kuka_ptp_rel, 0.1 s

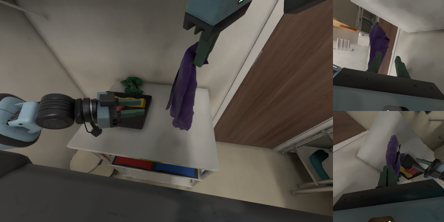R joints 150 20 -86 98 112 -93 27, 434 -29 405, 26 8 -96, -79 60 -16, 2. L joints 83 77 -68 141 71 -19 9, 418 142 236, 48 -82 -31, 86 51 1, 38. Torso joints 432. Base. Head 8 50. Camera 177 11 518, 64 9 -76, 15 -99 0

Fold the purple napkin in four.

R: PTP_REL {A1 0.30, A2 -0.36, A3 -0.40, A4 -0.27, A5 0.03, A6 -0.25, A7 2.28}
R: GRIP(0.0)
L: PTP_REL {A1 -0.20, A2 -0.50, A3 0.36, A4 0.14, A5 -2.15, A6 -0.14, A7 2.41}
L: GRIP(34.9)
